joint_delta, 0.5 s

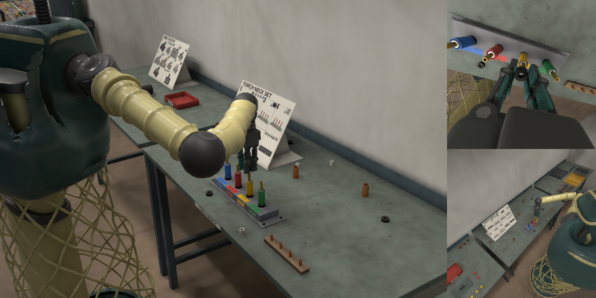R joints 118 110 49 132 74 86 -130, 394 -540 160, 0 0 -100, -40 -92 0, 24. Torso joints 830. Base. Camera -858 -1429 957, 71 56 -43, 60 -80 -5

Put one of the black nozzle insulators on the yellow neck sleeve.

R498502498497498496496491 B500500500
